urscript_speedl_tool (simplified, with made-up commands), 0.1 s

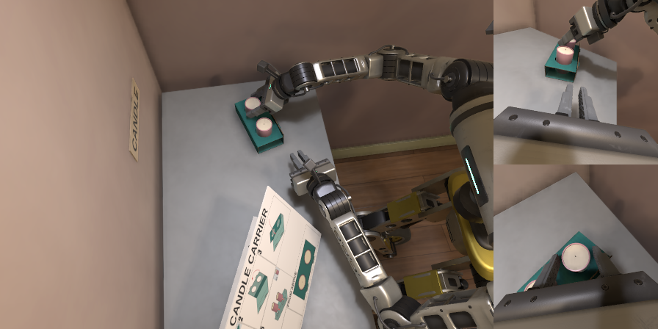R -25 928 696, -65 75 13, 20 0 98, 62. L 98 925 510, -34 38 86, 92 -2 38, 13. Base. Camera 994, -4 88 47, 100 5 0

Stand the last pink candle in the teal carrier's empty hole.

right: speedl(in_tool([0.034, 0.001, -0.131, 0.00, 0.00, 0.00]), a=5)
right: rq_move(112)
left: speedl(in_tool([0.000, 0.000, 0.000, 0.00, 0.00, 0.00]), a=5)
left: rq_move(226)
set_base([0.000, 0.000, 0.00])
